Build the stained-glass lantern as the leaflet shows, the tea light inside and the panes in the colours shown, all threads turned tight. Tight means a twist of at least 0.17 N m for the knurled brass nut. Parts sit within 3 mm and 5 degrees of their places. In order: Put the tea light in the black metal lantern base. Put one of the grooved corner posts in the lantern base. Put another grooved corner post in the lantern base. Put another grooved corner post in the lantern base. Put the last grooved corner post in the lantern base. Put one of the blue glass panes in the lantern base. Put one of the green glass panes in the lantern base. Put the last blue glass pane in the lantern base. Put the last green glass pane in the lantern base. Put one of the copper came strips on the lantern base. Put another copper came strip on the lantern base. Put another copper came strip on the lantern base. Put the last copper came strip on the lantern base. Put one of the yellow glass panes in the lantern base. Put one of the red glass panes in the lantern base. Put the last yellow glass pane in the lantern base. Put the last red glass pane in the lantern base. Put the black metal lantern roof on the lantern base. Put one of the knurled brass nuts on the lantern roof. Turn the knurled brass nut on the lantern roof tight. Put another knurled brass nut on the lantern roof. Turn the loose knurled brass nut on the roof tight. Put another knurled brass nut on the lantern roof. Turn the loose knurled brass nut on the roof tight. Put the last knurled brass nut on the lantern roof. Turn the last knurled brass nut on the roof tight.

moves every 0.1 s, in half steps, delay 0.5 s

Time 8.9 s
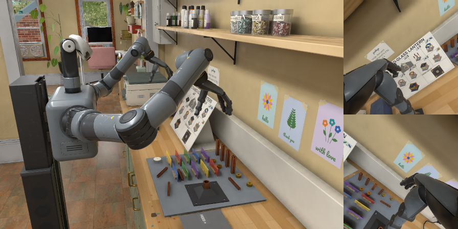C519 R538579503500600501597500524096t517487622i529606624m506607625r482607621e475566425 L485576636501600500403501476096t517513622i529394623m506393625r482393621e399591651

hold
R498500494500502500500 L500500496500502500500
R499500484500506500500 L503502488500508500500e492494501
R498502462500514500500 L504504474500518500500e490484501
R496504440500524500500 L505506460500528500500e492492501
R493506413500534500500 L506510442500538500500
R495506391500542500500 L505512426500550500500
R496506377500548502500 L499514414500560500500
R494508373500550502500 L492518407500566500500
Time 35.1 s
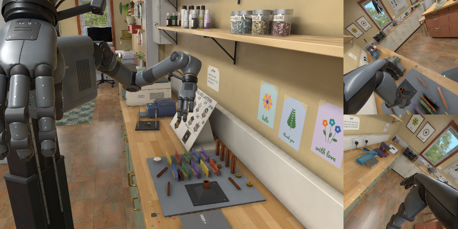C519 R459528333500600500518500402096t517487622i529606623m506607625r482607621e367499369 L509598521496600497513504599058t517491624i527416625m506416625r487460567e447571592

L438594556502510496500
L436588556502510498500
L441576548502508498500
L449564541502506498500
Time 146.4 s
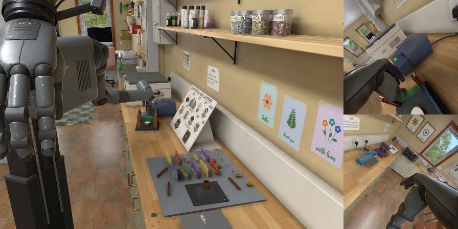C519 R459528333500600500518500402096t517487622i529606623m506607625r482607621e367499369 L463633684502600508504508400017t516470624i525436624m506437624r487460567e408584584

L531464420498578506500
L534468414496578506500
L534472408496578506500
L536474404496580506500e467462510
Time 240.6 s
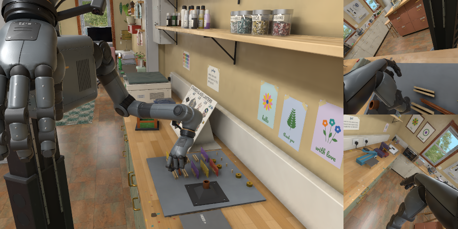C519 R459528333500600500518500402096t517487622i529606623m506607625r482607621e367499369 L506644504507600506565491575028t517487613i526428609m506456575r487460566e448591565

L511506541500506502500t500503500i500501500m500501500
L505504518t500499500m500501500
L502500504t500497500i500499500m500500501
Lt500495500m500499500
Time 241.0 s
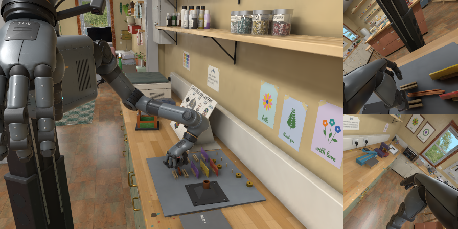C519 R459528333500600500518500402096t517487622i529606623m506607625r482607621e367499369 L506649519501600501589499545013t517476608i526436609m506456575r487460566e456583573

Lt500499500i500501500
Lt501498499i500503499m500500498r500500499
Lt500501500i500500501m500501500r500500501
Lt500498500i500499500m500500501
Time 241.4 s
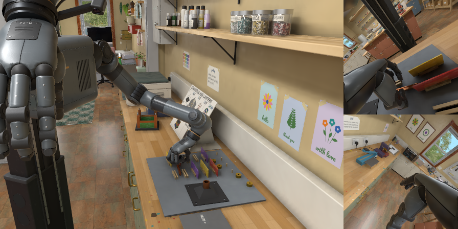C519 R459528333500600500518500402096t517487622i529606623m506607625r482607621e367499369 L508651527499600500591500541010t517474608i525437609m506457575r487460566e458581575

Lm500500501r500500501
Li500499500
hold
L500502500
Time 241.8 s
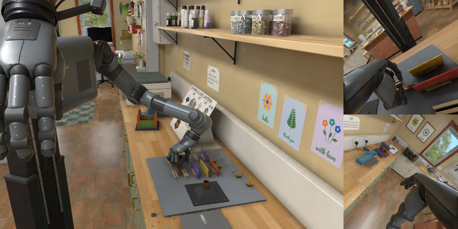C519 R459528333500600500518500402096t517487622i529606623m506607625r482607621e367499369 L508651527499600500591500541008t518472607i525439608m506456574r487460566e458581575

L500512500
L502526498
L502534498500498500500
L502536500
L500530500
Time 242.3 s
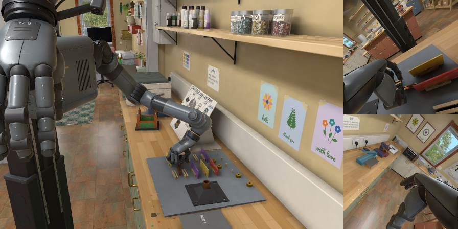C519 R459528333500600500518500402096t517487622i529606623m506607625r482607621e367499369 L508651527499600500591500541007t517470607i525437609m506456575r487460567e458581574

L498520500
hold
hold
hold
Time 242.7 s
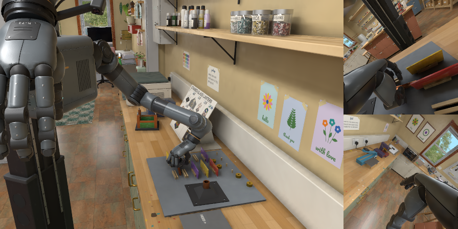C519 R459528333500600500518500402096t517487622i529606623m506607625r482607621e367499369 L508657526499600500591501542007t517470607i525437609m506456575r487460567e459582572

Lt500500501
Lt500499501i500502501
Lt500496500i500505500
hold
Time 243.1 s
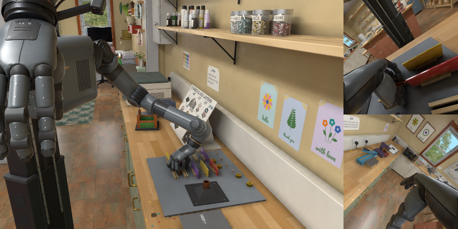C519 R459528333500600500518500402096t517487622i529606623m506607625r482607621e367499369 L508659526500600500591500542007t517470607i525437609m506456575r487460567e459583571

Lt500496500i500505500
Li500505500
hold
Lt500497500i500505500
Lt500501500i500501500
Lt500499499i500502498m500500499r500500499
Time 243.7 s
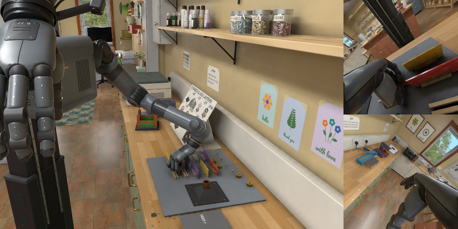C519 R458528333500600500518500402096t517487622i529606623m506607625r482607621e367499369 L508659526500600500591500542003t517468607i525441609m506456575r487460567e459583571

Lt501497498i500504497m500500497r500500497
L502504502t501496499
Lt501495499i500504498m500500497r500500497
Lm500500497r500500497
Li500505498m500500497r500500497
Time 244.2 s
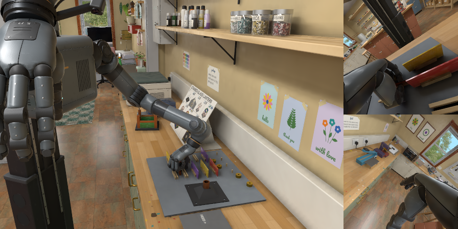C519 R458528333500600500518500402096t517487622i529606623m506607625r482607621e367499369 L508659526500600500591500542000t517467607i525445609m506456575r487460567e459583571

Lm500500497r500500497
L500502500
L500490500m500500497r500500497
L500476502
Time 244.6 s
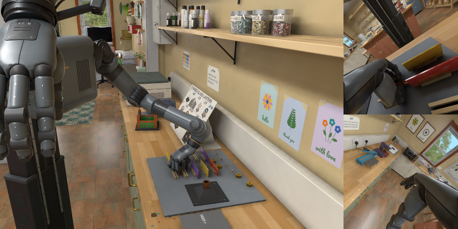C519 R459528333500600500518500402096t517487622i529606623m506607625r482607621e367499369 L508660526500600500591500542000t518466606i525445608m506456572r487460564e459583571

L498454506500496500500m500500497r500499498
L495440514500490500500
L492442532500478500500
L487452553500462500500m500499498r500499499
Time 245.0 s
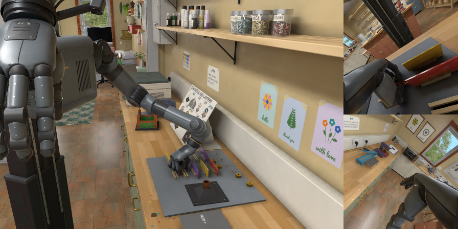C519 R459528333500600500518500402096t517487622i529606623m506607625r482607621e367499369 L508659526500600500591500542000t518466607i525445608m506456568r487460560e459583571

L481452577500446500500
L476450595498436498500
L473450609498430498500
L473452616500428498500e391470549
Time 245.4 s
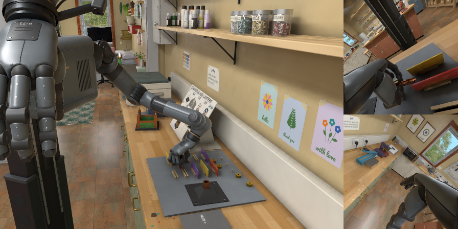C519 R459528333500600500518500402096t517487622i529606623m506607625r482607621e367499369 L508649528500600500588500547000t517466607i525445609m506456565r487459558e455580578

L472458618500428500500e392476531
L470464620498428500500
L470472622498428498500
L472476624500430498500
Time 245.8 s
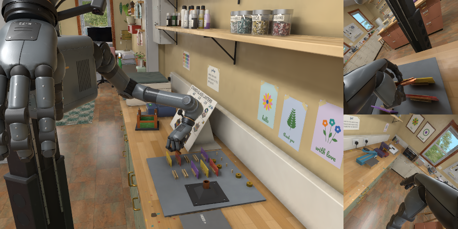C519 R459528333500600500518500402096t517487622i529606623m506607625r482607621e367499369 L503639546501600500562499579000t517466607i525445609m506455563r487458557e436574593

L472482626500430498500
L472486626500432498500
L470488626498432498500
L470492626498430498500
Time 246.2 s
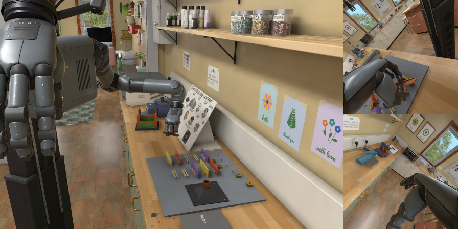C519 R459528333500600500518500402096t517487622i529606623m506607625r482607621e367498369 L497630572502600500513500599000t517466607i525445609m506455563r487458557e414569598

L470496626500430498500
L472500626500430498500
L472504626498428498500
L472508628498426498500
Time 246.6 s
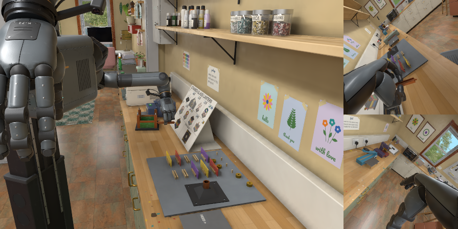C519 R459528333500600500518500402096t517487622i529606623m506607625r482607621e367498369 L491626603504600500456501590000t517466607i525445609m506455563r487458557e399568596

L472512626498426498500
L472516620500426496500
L475518611500430496500
L480518599498434498500
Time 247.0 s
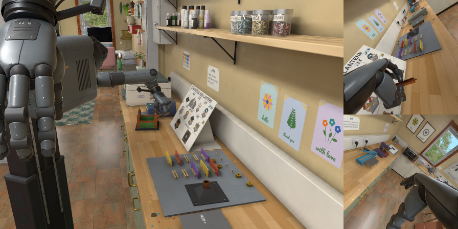C519 R459528333500600500518500402096t517487622i529606623m506607625r482607621e367498369 L484625630505600501416504555000t517466607i525445609m506455563r487458557e394568593

L485516579498444498500
L490514560500456498500
L493510540502470500500
L496506524502482500500
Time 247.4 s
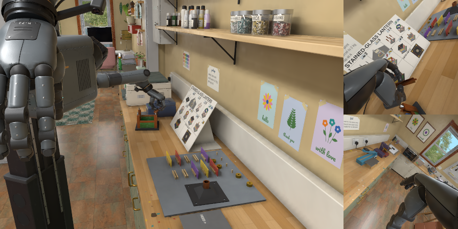C519 R459528333500600500518500402096t517487622i529606623m506607625r482607621e367498369 L479628653506600501401506509000t517466607i525445609m506455563r487458557e395570592

hold
L502502500502498500500
hold
hold
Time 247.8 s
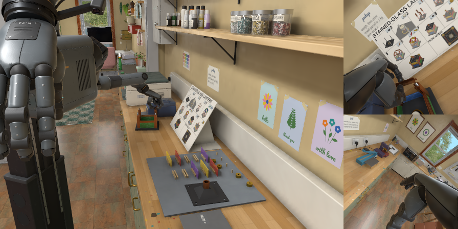C519 R459528333500600500518500402096t517487622i529606623m506607625r482607621e367498369 L475631669507600501404507471000t517466607i525445609m506455563r487458557e398571593

hold
hold
hold
L500504500506500500500
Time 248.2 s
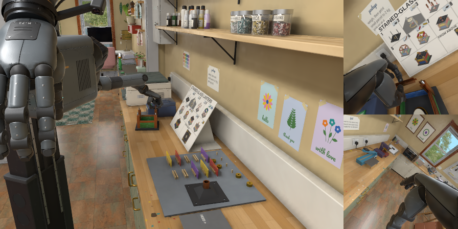C519 R459528333500600500518500402096t517487622i529606623m506607625r482607621e367498369 L475632671507600502406507466000t517466607i525445609m506455563r487458557e398572592

L500508502512502501500
L502512500518502503500
L502516500522502503500
L500516500516502501500
L502514500
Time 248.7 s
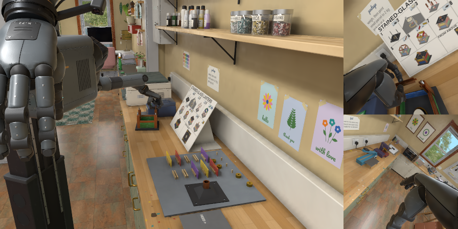C519 R459528333500600500518500402096t517487622i529606623m506607625r482607621e367498369 L475632671507600504406508466000t517466607i525445609m506455563r487458557e398572592

L500516500502500500500
L500516500
L500518500
L500520500
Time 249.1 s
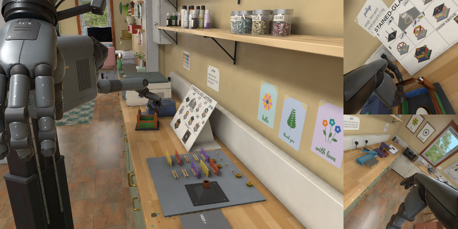C519 R459528333500600500518500402096t517487622i529606623m506607625r482607621e367498369 L475636672506598517405511469000t517466607i525445609m506455563r487458557e396574589

L500520500
L500516500
L500510500
L500504500
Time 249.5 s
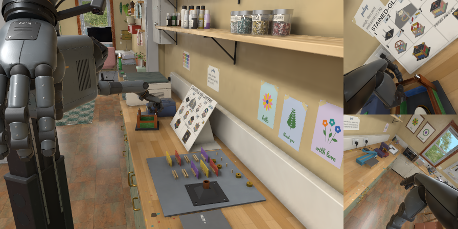C519 R459528333500600500518500402096t517487622i529606623m506607625r482607621e367498369 L475639672505598518405511469000t517466607i525445609m506455563r487458557e398575589

hold
hold
L500508500
L500518500
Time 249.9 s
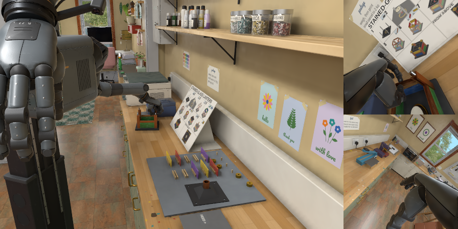C519 R459528333500600500518500402096t517487622i529606623m506607625r482607621e367498369 L475643672505598518405511469000t517466607i525445609m506455563r487458557e399576589

L500522502
L500520502
L500518498
L500516496
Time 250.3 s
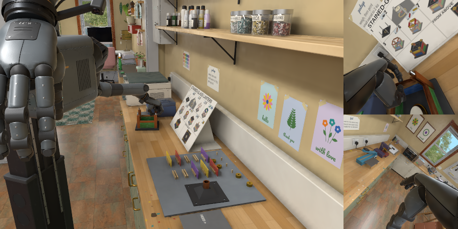C519 R459528333500600500518500402096t517487622i529606623m506607625r482607621e367498369 L475643672505598518405511469000t517466607i525445609m506455563r487458557e399576589

L500516498
L500512500
L500506500
L500504500
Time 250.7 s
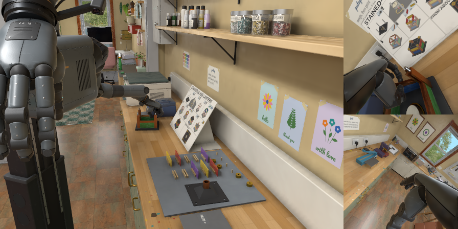C519 R459528333500600500518500402096t517487622i529606623m506607625r482607621e367498369 L475648672505598518405511470000t517466607i525446608m506455563r487458557e401577588

hold
hold
hold
Lt500496499i500503499r500499500
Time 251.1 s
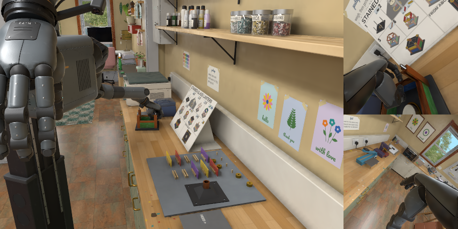C519 R459528333500600500518500402096t517487622i529606623m506607625r482607621e367498369 L475650672505598518405511470000t517466607i525446608m506455563r487458557e402578588

Lt500499500i500501500r500499500
Lt500501500i500499500r500501500
Lt500502500i500498500r500501500
Lt500502500i500498500
Lt500503500i500497500
Lt500503500i500497500
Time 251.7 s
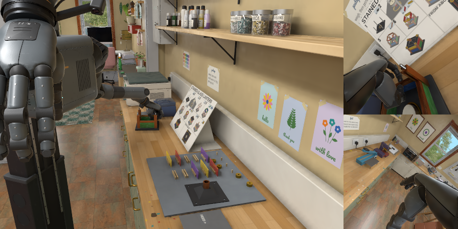C519 R459528333500600500518500402096t517487622i529606623m506607625r482607621e367498369 L475650672505598518405511470000t517466607i525445608m506455563r486457557e402578588

Li500496500m500501502r500500502
Lt501500500i500496500m500500506r500501505
Lm500500507r500502506
Lm500500506r500501506
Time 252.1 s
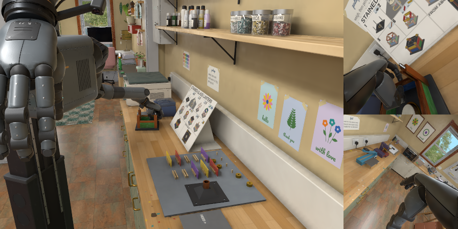C519 R459528333500600500518500402096t517487622i529606623m506607625r482607621e367498369 L475650672505598518405511470003t517468607i525443608m506455563r487458557e402578588

Lt500500501m500500505r500500505
Lm500501504
hold
Lm500500502
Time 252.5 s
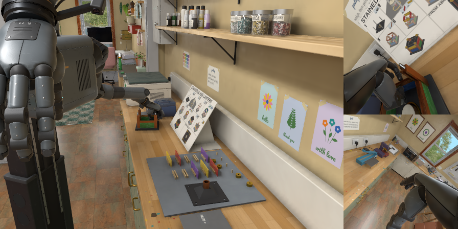C519 R459528333500600500518500402096t517487622i529606623m506607625r482607621e367498369 L475650672505598518405511470006t517470607i525438608m506456568r487460561e402578588

L500498500
L500488500
L500470500
L500444500
L498426498
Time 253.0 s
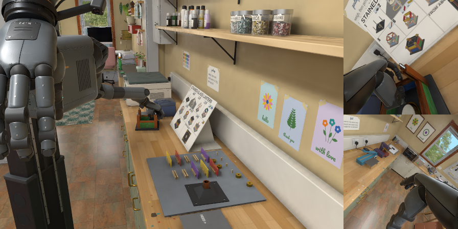C519 R459528333500600500518500402096t517487622i529606623m506607625r482607621e367498369 L475650672505598518405511470006t517470608i525438608m506456575r487460566e402578588

L498416498
L500422498
L502442500
L502464500
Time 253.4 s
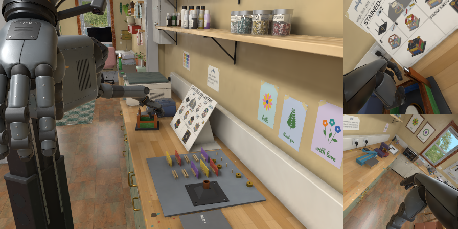C519 R459528333500600500518500402096t517487622i529606623m506607625r482607621e367498369 L475644672505598518405511469006t517470608i525438608m506456575r487460566e399576588

L502484500
hold
hold
L498500500
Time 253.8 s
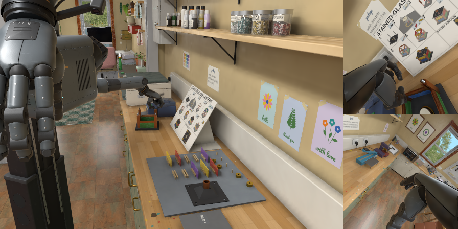C519 R459528333500600500518500402096t517487622i529606623m506607625r482607621e367498369 L475627672505598518405511469006t517470608i525438608m506456575r487460566e394572590

Lt500501501i500498503m500500501
Lt499509509i501488512m500499513
Lt499522515i502472516m500488533
Lt500534513i503463510m500458545
Lt501533505i503470502m500445534
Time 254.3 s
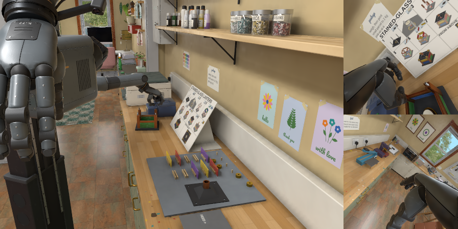C519 R459528333500600500518500402096t517487622i529606623m506607625r482607621e367498369 L475626672505598518405511469006t517470608i525438608m506456575r487460566e393572590

Lm500451515
Lt500510498m500473502
hold
hold
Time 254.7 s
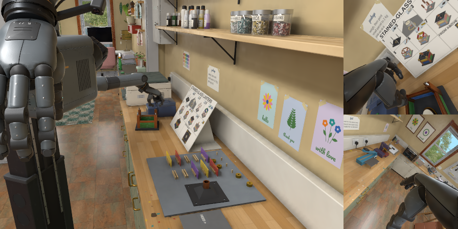C519 R459528333500600500518500402096t517487622i529606623m506607625r482607621e367498369 L475626672505598518405511469034t516485620i527417624m506451600r487460566e393572590

hold
Lm500499500
L502496498t500489502i499510502m500505500
L507488490500500504500t500483502i499515502m500511500
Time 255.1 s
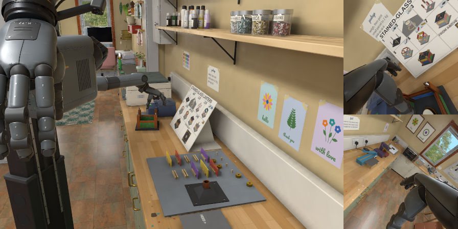C519 R459528333500600500518500402096t517487622i529606623m506607625r482607621e367498369 L475626672505598518405511469096t517512622i529394623m506395625r487460566e393572590

L515474477499500508500t500484501i499514501m500512500
L527456460499500512500t500489500i499510500m500512500
L538442440501500516500t500490500i499510500m500512500
L549434419503498520500t500487500i499510500m500512500
L556434403505498522500t500486500i499510500m500512500
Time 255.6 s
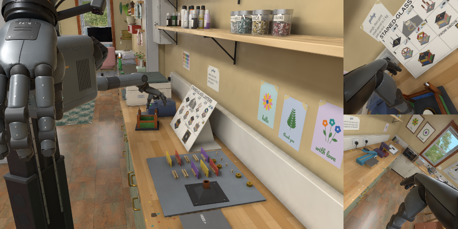C519 R459528333500600500518500402096t517487622i529606623m506607625r482607621e367498369 L476625671504598518405510469086t517503624i528403625m506399625r487460566e393571590

L557442393507498520500i499511500m500512500
L553454387509498515500t500491500i499512500m500512500
L552466381509500509500t500491500i499512500m500512500
L546480377510502505500t500497500m500505500
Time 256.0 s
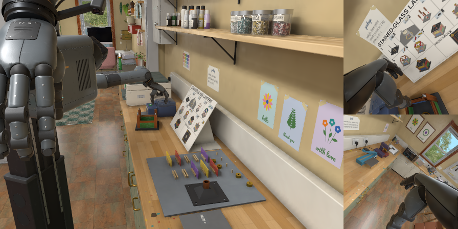C519 R459528333500600500518500402096t517487622i529606623m506607625r482607621e367498369 L483613659493598519405500469056t517488624i527417625m506414625r487460566e391569591

L540494374510502503500t500496500m500506500
L532506374506502498500t500498499i500503499m500502499
L526518373502504494500t500493499i500504499m500504499r500500498e507522486
L520528375501506490500t500499500i500500499m500501500r500500501
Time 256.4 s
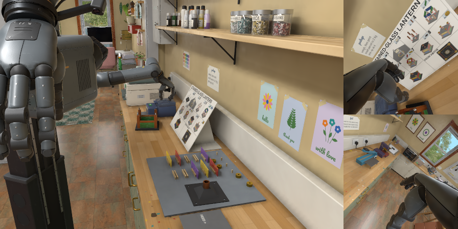C519 R459528333500600500518500402096t517487622i529606623m506607625r482607621e367498369 L495602632482595526406492467026t517474624i525433625m506431625r487460566e395570592

L512538377499508488500t500497500i500501500m500502500r500500499
L506546378493508488500t500502500i500498500m500500501r500500501
L500552380489508487500
L493558383487508487500e475522458
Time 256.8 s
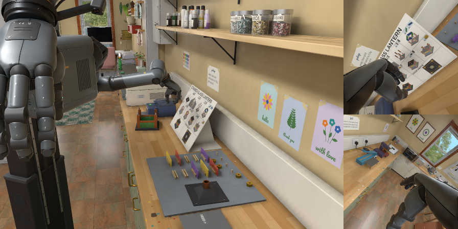C519 R459528333500600500518500402096t517487622i529606623m506607625r482607621e367499369 L501603608485594531405495468019t517471623i525437625m506434624r487460566e398574590

L487564387483508487500e469516458
L483568395481506489500e465514456
L480574399477506489500
L478576408477506490500
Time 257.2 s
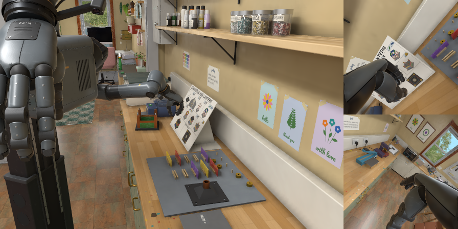C519 R459528333500600500518500402096t517487622i529606623m506607625r482607621e367499369 L503614578497596527403504474019t517471623i525436624m506435625r487460566e396580583

L479570425478504495500
L483556447484502497500
L488538465488502497500
L493522482
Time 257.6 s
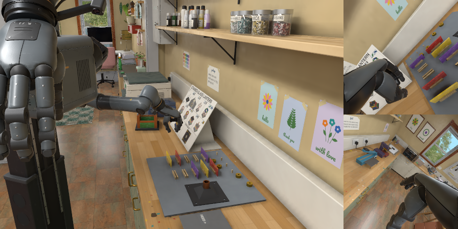C519 R459528333500600500518500402096t517487622i529606623m506607625r482607621e367499369 L501627558505599515403508478020t517471623i525436624m506435625r487460566e389584573

hold
hold
hold
hold
